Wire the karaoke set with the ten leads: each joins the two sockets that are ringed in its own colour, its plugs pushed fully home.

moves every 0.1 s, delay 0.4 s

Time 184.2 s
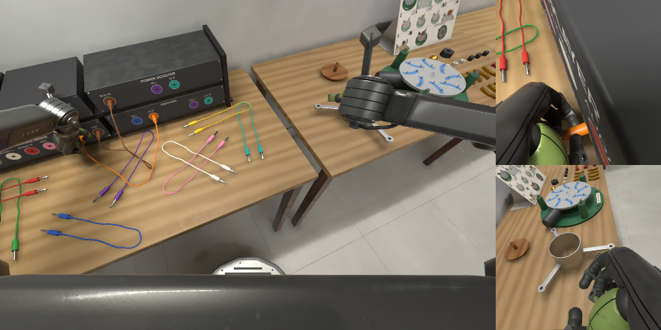C558 R561593359475566571597517517014t517527606i517568608m506544574r490540566l478539559e616558290 L358647365509586550587468538000t515462604i518442608m506454563r490456555l478458550e384561286 E500558

L500496505499501506500t506475482i508533473
hold
hold
hold
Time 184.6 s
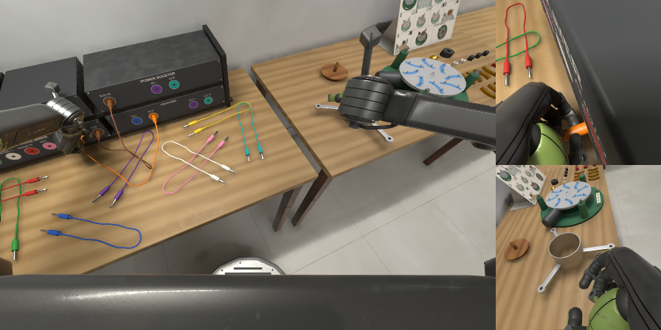C558 R561593359475566571597517517014t517527606i517568608m506544574r490540566l478539559e616558289 L358647365501589546589478540000t515462603i518442608m506454563r490456555l478458550e386561287 E500558

L500497502500500500500t504481488i506527481
L501498499t502493496i502511495
L502498499t500501500i500499500
L502498499t500503500i500497500
Lt499505500i499496499
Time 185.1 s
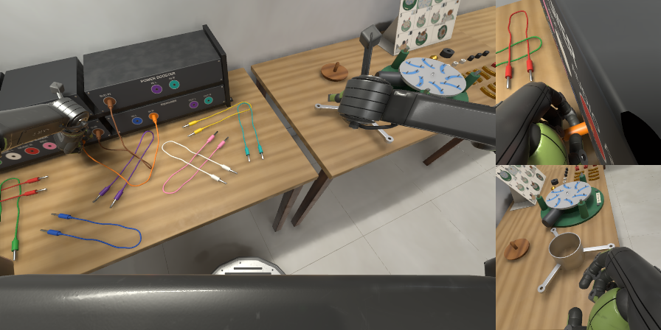C558 R561593359475566571597517517014t517527606i517568608m506544574r490540566l478539559e616558289 L358647365498589545590482540000t515462603i518441608m506454563r490456555l478458550e387561288 E500558

Lt500512503i499492499m500501505r500502504l500501503
L502497497t501509503i499492498m500502507r500501503
L502494495t502505502m500502507r500501505l501502506
L502488491t502503501i500499500m500501506r500501503l501501503e494490496
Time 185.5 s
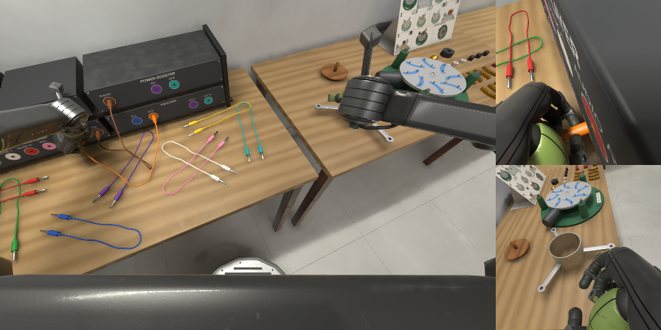C559 R561593359475566571597517517014t517527606i517568608m506544574r490540566l478539559e616558289 L358647364498589545590482540002t516464604i518439609m506454563r490456555l478458550e386561287 E500558

L503481486500498501500t501501500m500500505r500503504
L507474477500493501500i500502501r500502504l500500502
L510470467500489502500r500501505
L512469458500484504500t500499500i500501500
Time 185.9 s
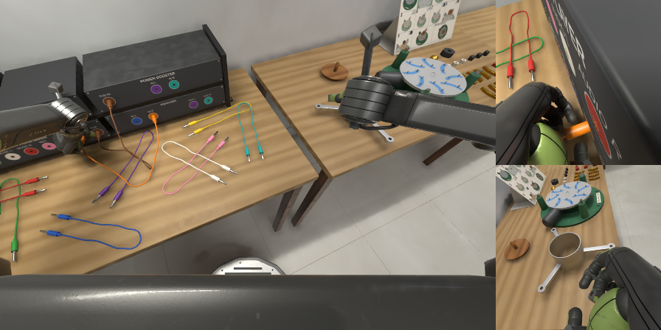C559 R561593358475566571597517517014t517527606i517568608m506544574r490540566l478539559e616558288 L359646364498589545590482540015t516473606i517431607m506456569r490458559l478460554e385560286 E500558

L513471450500479505500l500500502
L509479445499477505500
L505489441498477505500
L502498440498477505500l501500501
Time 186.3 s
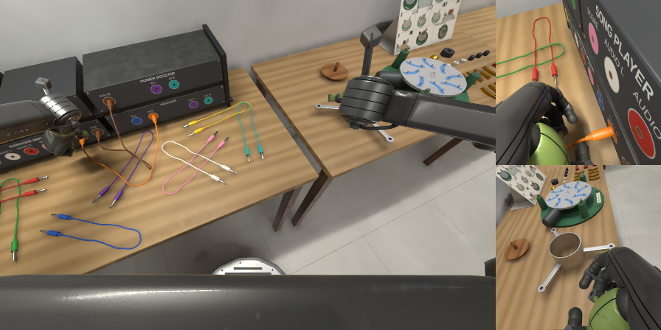C559 R561593358475566571597517517014t517527606i517568608m506544574r490540566l478539559e616558288 L361636354492589545586483548015t517474606i517432608m506457574r490460564l478460557e379553278 E500558

L501507442498477504500
L501521450498477504500e499505498
L502535459497477504500
L503543468496478504500
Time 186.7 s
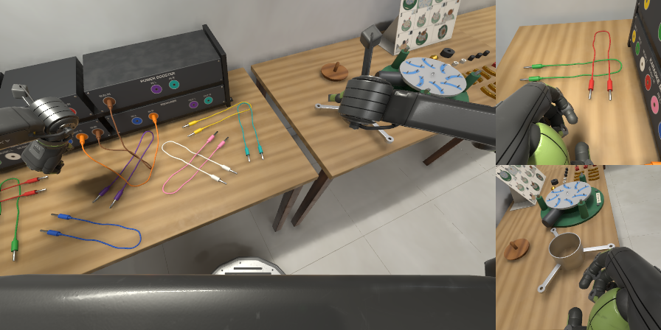C559 R561593359475566571597517517014t517527606i517568608m506544574r490540566l478539559e616558289 L364627331472588539568489573014t517473606i517432608m506456574r490460566l478460559e373550268 E500558

L504546474496480504500
L503536481498485503500
L502523487499490501500
L501510493
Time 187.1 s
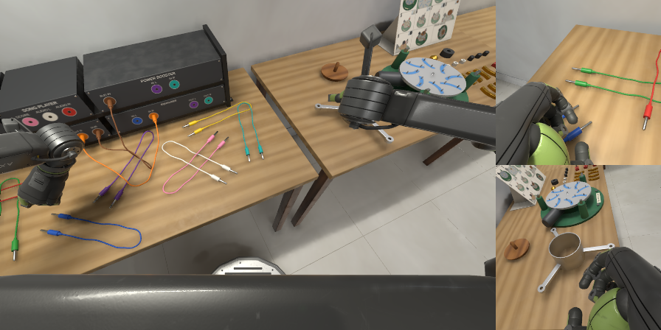C559 R561593359475566571597517517014t517527606i517568608m506544574r490540566l478539559e616558289 L364636309456586524540495592014t517473606i517432608m506456574r490460566l479460559e373553266 E500558

hold
L501499499
L501499500500500500500
hold
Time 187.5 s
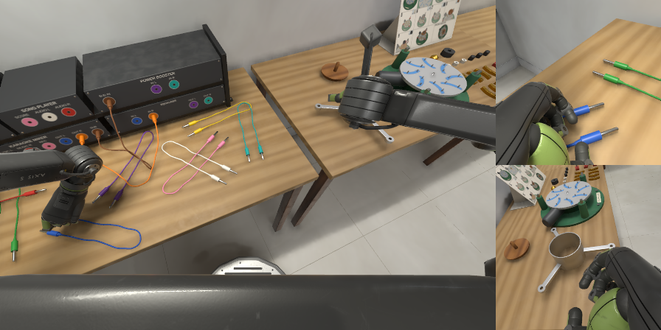C559 R561593358475566571597517517014t517527606i517568608m506544574r490540566l478539559e616558289 L364652300448585509517500599014t517473606i517432608m506456574r490460566l479460559e377560273 E500558

hold
L497502499
L494506499
L491510500
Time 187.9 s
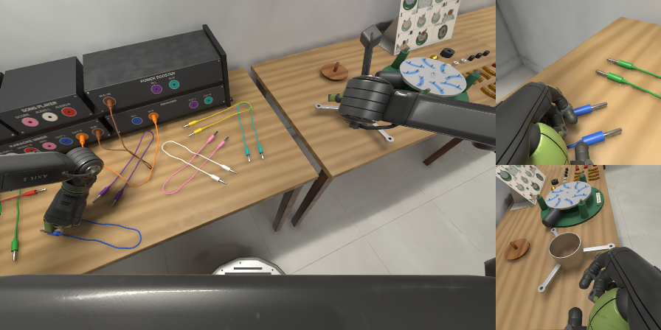C559 R561593359475566571597517517014t517527606i517568608m506544574r490540566l478539559e616558289 L365653299448585509516500599014t517473606i517432608m506456574r490460566l479460559e377561273 E500558

L490513500
L494514500
L498512500
L500508499
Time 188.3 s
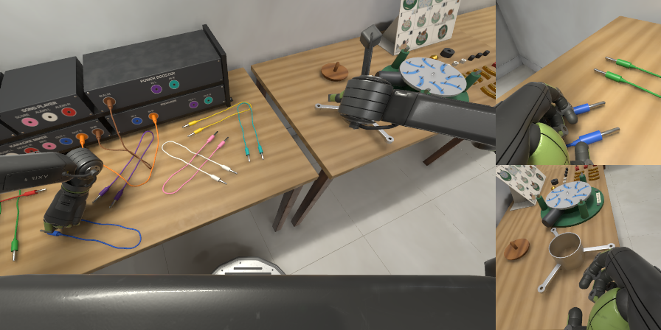C559 R561593359475566571597517517014t517527606i517568608m506544574r490540566l478539559e616558289 L363655300448585509516500599014t517473606i517432608m506456574r490460566l479460559e377561274 E500558

L501505499
hold
Lt499500500
Lm500500501
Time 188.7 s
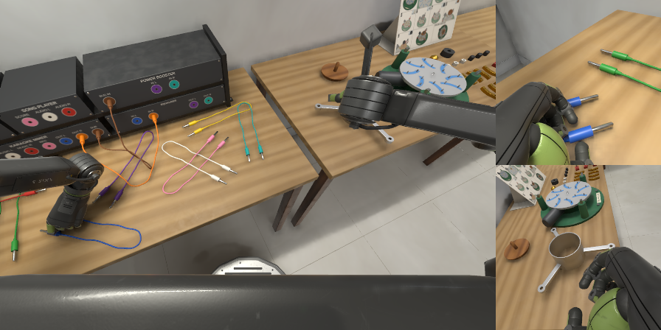C559 R561593359475566571597517517014t517527606i517568608m506544574r490540566l478539559e616558289 L360661300448585508516500599014t517473606i517432608m506456574r490460566l479460559e379565276 E500558

Li499499501
Lt499496501i500504501
hold
Lt499495500
Li500505500
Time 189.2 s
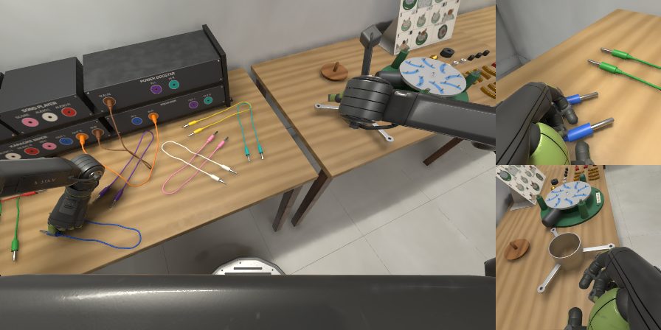C559 R561593359475566571597517517014t517527606i517568608m506544574r490540566l478539559e616558289 L360662300448585508516500599014t518473606i518433607m506456574r490460566l479460559e379565276 E500558

Li500505500
Lt499498500
Lt499503501i500504501
Li500504501
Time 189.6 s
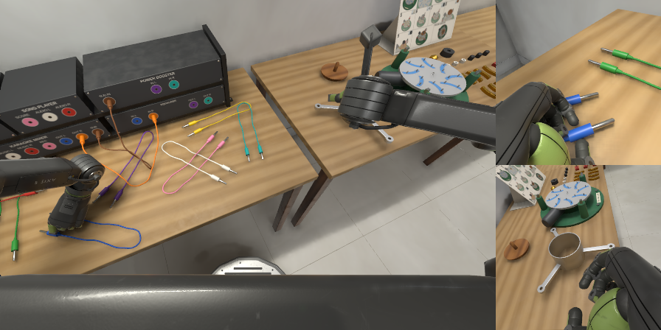C559 R561593359475566571597518517014t517527606i517568608m506544574r490540566l478539559e616558289 L360662300448585508516501599009t518470606i518436608m506457574r490460566l479460559e379565276 E500558

hold
Li501504501
Li501504501
Li500504501
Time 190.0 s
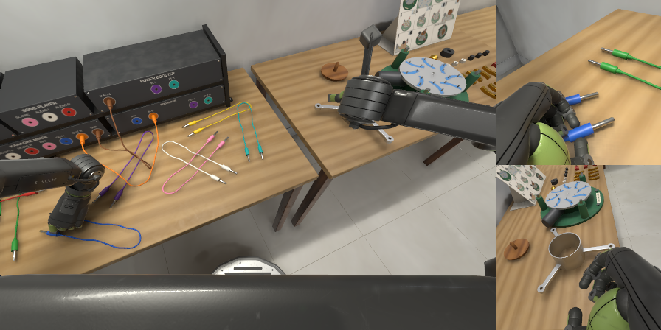C559 R561593359475566571597518517014t517527606i517568608m506544574r490540566l478539559e616558289 L360662300448585508516501599005t518469606i518440607m506457574r490460566l479460559e379565276 E500558

Lt499499500i500501500
L500503501501500500500t499496499i500503498m500500497r500500497l500500498
hold
Lm500500497l500500497
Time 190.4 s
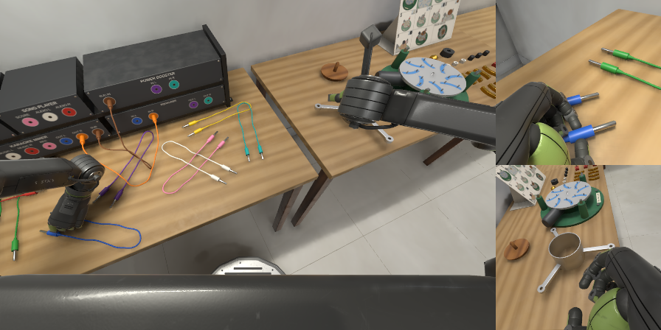C559 R561593359475566571597518517014t517527606i517568608m506544574r490540566l478539559e616558289 L360662300448585508516501599005t519470606i519445608m506457574r490460566l479460559e379565276 E500558

Lt499497499m500500497r500500497
Lm500500497r500500497l501500498
Lm500500497l501499498
L500502500t500495498i501507498m500500497r500500497l500499498
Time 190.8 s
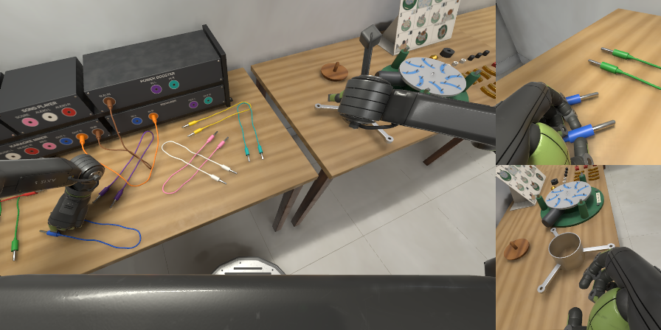C559 R561593359475566571597517517014t517527606i517568608m506544574r490540566l478539559e616558289 L360662300447585508516500599003t518468606i519444607m506456572r490460564l479460558e379565276 E500558

L500500500t501485492i503516491r500499498
L500497500t503475484i506524482m500499498l500500498
L500492501500501500500t504471478i507528476m500499498r500499498l500499498
L500484502501503500500t504471479i507527477m500500497
L499474508502509499500t503475483i506525481m500500497r500499497l500499498
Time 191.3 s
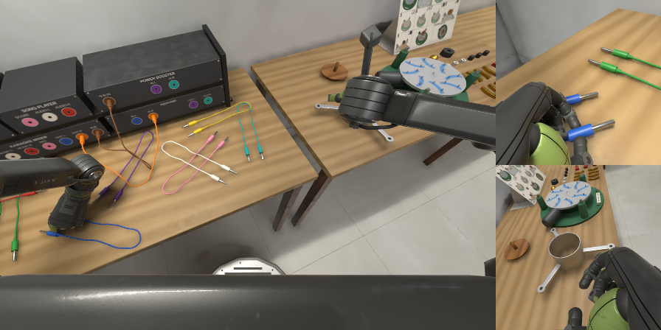C559 R561593359475566571597517517014t517527606i517568608m506544574r490540566l478539559e616558289 L360662300447585509516500599002t518467606i519444607m507456568r490460561l479460555e379565276 E500558

L497466515503517499500t502480487i505522485m500500497l500499498e488484482
L495463523504524498500t501484491i504519489m500500497r499499497e487484477
L494464530504528498500t501485491i504518489m500499498l500499498
L493473538504530497500r499499499l500500499
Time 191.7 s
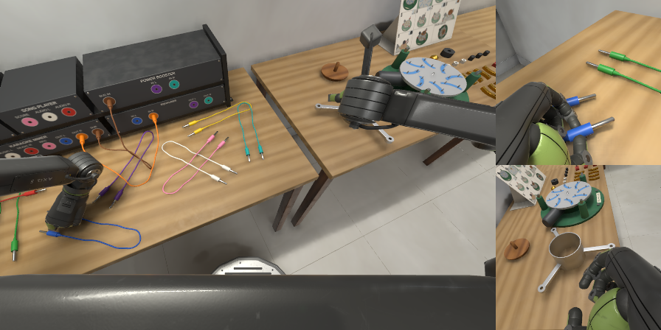C559 R561593359475566571597517517014t517527606i517568608m506544574r490540566l478539559e616558289 L360659300448585510518500598000t519465605i519444607m507455565r490459558l478459552e378563274 E500558

L492484545504531496500t502483489i505520486m500499500r500498500
L490497548504531496500t502480487i505522484m500500501r500499500l500501501
L489507548503529496500t503477484i506524481
L488513543502524496500t503474482i506526478
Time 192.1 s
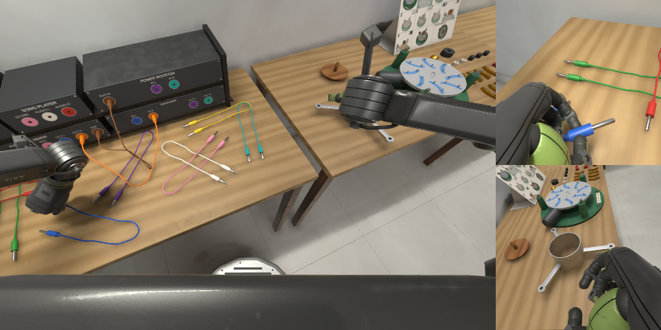C559 R561592359475566571597517517014t517527606i517568608m506544574r490540566l478539559e616558289 L358644312458585530549494587000t518465606i519444608m507455562r490458555l478458550e373556265 E500558

L488513535502518497500t504472479i508528475
L491509524501511499500t504471477i508529473
L495505514501504500500
Lt503473479i507528475
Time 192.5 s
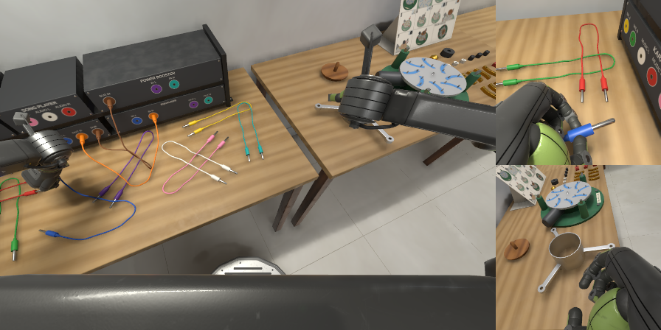C559 R561593359475566571597517517014t517527606i517568608m506544574r490540566l478539559e616558289 L355642333482586548582486556001t518465606i519445608m507455562r490457555l478458550e372555263 E500558

L500500500t502476484i506526480m500500499r500499499l501499499
Lt502481487i505523483m500499498r500499498l500499498
Lt501484491i504520487
L501499500499500499500t501487492i503517489l500499500
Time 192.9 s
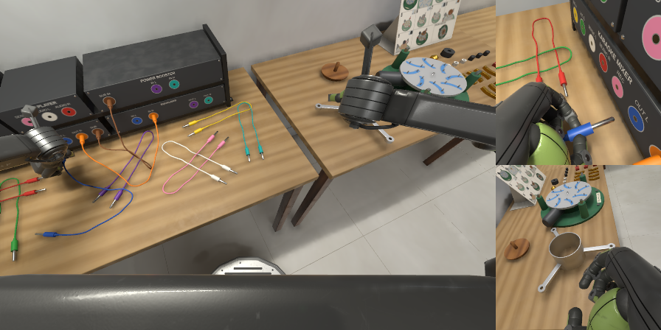C559 R561593358475566571597517517014t517527606i517568608m506544574r490540566l478539559e616558289 L351646345493585552590483540000t519464606i519444608m507455562r490457555l478458551e375557269 E500558

L500499504496500498500m500500501r500500501l501500501e505497511
L500499508494500498500
L500499510494500498500
L500499509495500497500
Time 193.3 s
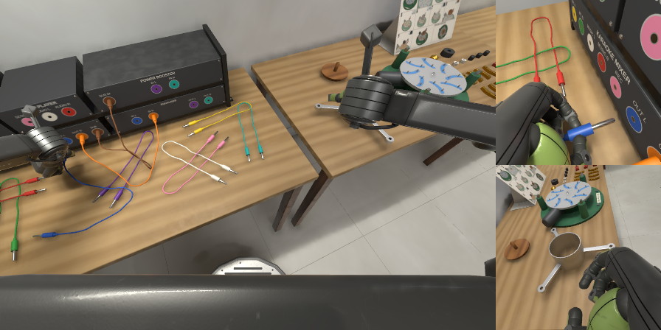C559 R561592358475566571597517517014t517527606i517568608m506544574r490540566l478539559e616558289 L351647345493585552590483540001t518465606i519444608m507454561r490456554l477457549e375557269 E500558

L500498505
hold
hold
hold
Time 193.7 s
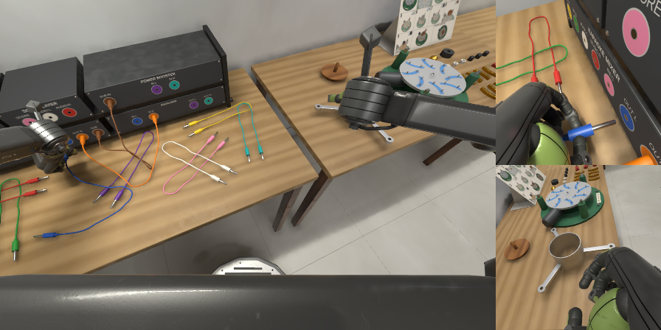C559 R561593359476566571597517517014t517527606i517568608m506544574r490540566l478539559e616558289 L350648348496589545590483541002t518466606i519444608m507454561r490456555l478457550e377557274 E500558

hold
hold
L502498499499498500500
L502498499498496499500
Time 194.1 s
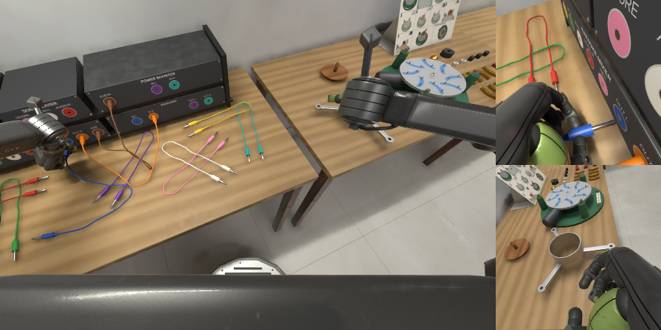C559 R561593358475566571597517517014t517527606i517568608m506544574r490540566l478539559e616558289 L350648349497590543589483541002t518466606i519444608m507454561r490456555l478457550e378557276 E500558

L501497500497496499500i503517489m500501501l500501501
L500498501498496499500
L499498504
L498498506
L497498507
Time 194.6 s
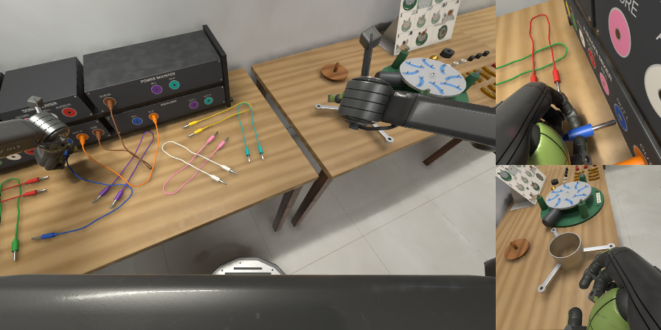C559 R561593358475566571597517517014t517527606i517568608m506544574r490540566l478539559e616558289 L351648349497591542588483544002t518466606i519444608m507454561r490456555l478457550e379558277 E500558

L498498508
L498498509501500501500
L497498509502499502500
L497498511504499502500t503483491i504520486r500501501
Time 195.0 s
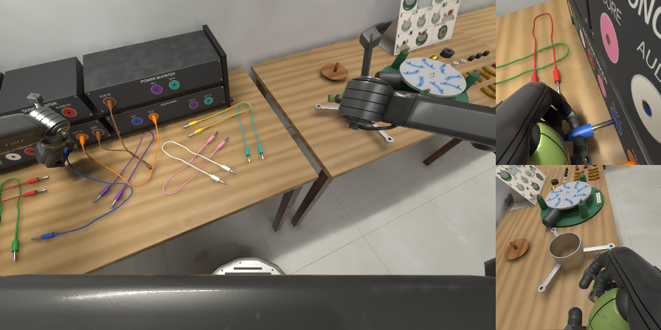C559 R561593358475566571597517517014t517527606i517568608m506544574r490540566l478539559e616558289 L350648351496592540586483548001t518466606i519444608m507455562r490456555l478458551e381558280 E500558

L497499511505500502500t504480488i505522483
L498498510505500502500t505477485i506524480
L499497510t506475483i506526478
L500498507502500500500t506472480i507528476
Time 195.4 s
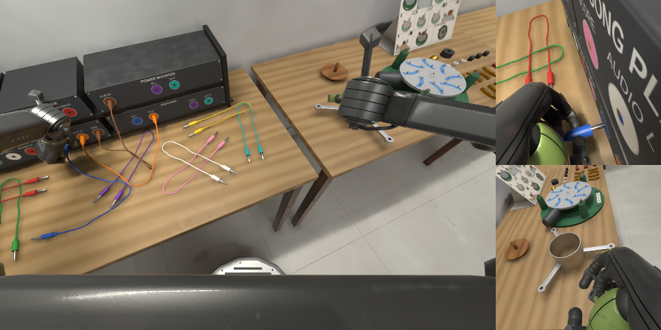C559 R561593359475566571597517517014t517527606i517568608m506544574r490540566l478539559e616558289 L348647355495591541586483548001t517465606i519444608m507455562r490456555l478458551e383560283 E500558

Lt507471479i508529475
hold
Li508529474
hold
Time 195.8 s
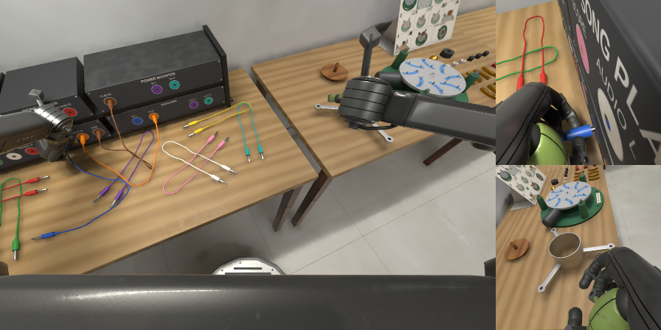C559 R561593359475566571597517517014t517527606i517568608m506544574r490540566l478539559e616558289 L347648358492589545586483548000t516465606i519444607m507455562r490457556l478458551e384561285 E500558

L500497505
L499497507
L498497509
L498497510
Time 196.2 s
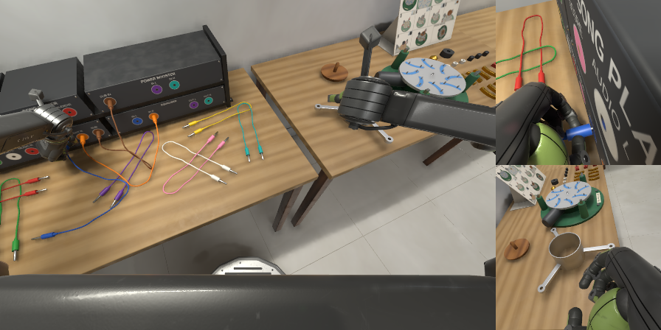C559 R561593359475566571597517517014t517527606i517568608m506544574r490540566l478539559e616558289 L347648358492588546586482548000t517464605i519444607m507455562r490457556l478458551e384561284 E500558

L497497511t506473479i507529476
hold
hold
hold
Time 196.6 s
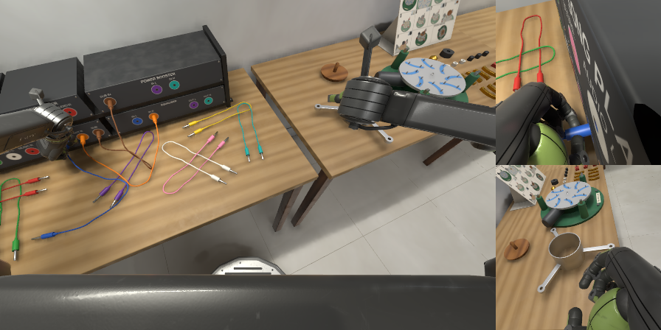C558 R561593359475566571597517517014t517527606i517568608m506544574r490540566l478539559e616558290 L346648360492588546586482548000t516464605i519443607m507455562r490457556l478458551e384562286 E500558

hold
L499498503500500500500t507479487i506525483
L501499499t503493497i502510496
L501499499t500501500i500499500
L502499499t499503500i499497499
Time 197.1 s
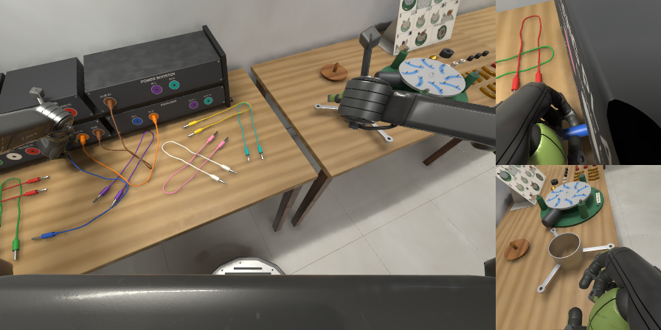C558 R561593359475566571597518517014t517527606i517568608m506544574r490540566l478539559e616558290 L346648361492588546586482548000t513462604i518442607m507455562r490457556l478458551e385563287 E500558

Lt499505501i499496499
Lt501511501i499492499m500501505r500501502l501502504
L501498498t503509502i499491500m500501506r500502506l500501503
L502495496t504507502i499494500m500499507r500501505l501502506
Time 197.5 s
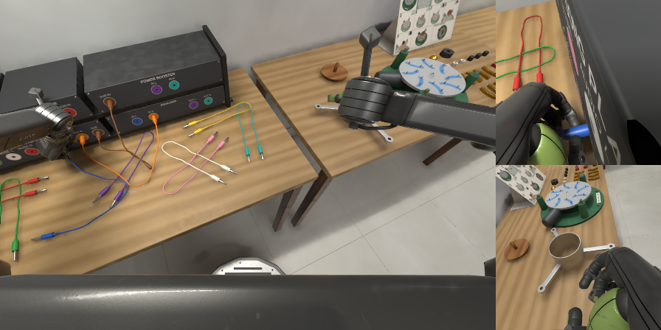C559 R561593359475566571597517517014t517527606i517568608m506544574r490540566l478539559e616558289 L346648359492588546585482549000t514463604i519442608m507455562r490457556l478458551e385562285 E500558

L504490494500500501500t504506502i500499501m500500506r500501503
L505486490500499501500m500500505r500500502l500500503
L507484480500494501500t501501500m500501504r500500502l500500502
L509485469500488502500t500499500r500500502
